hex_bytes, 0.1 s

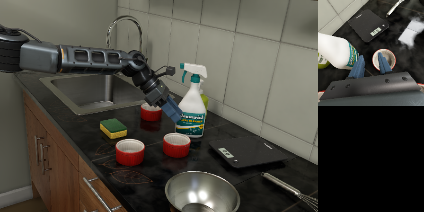R 91 405 948, 70 71 -9, -14 1 -99, 40. Camera 1370, 3 37 93, 100 -8 0

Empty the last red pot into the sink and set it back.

83D7EF77379080186A925
